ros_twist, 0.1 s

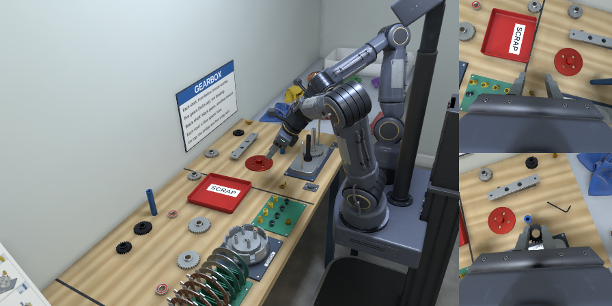R 421 -125 165, 55 -13 -83, -23 -97 0, 24. L 411 121 151, 55 9 -83, 17 -99 0, 41. Base. Camera -97 1165 860, 47 -71 -52, -86 -51 -9

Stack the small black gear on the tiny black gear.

right_twist: {linear: {x: -0.182, y: 0.122, z: 0.062}, angular: {x: 0.01, y: 0.00, z: 0.21}}
right_gripper: {position: 0.000}
left_twist: {linear: {x: 0.086, y: 0.230, z: -0.053}, angular: {x: -0.08, y: 0.10, z: 0.39}}
left_gripper: {position: 0.041}
cmd_vel: {linear: {x: 0.000, y: 0.000}, angular: {z: 0.00}}
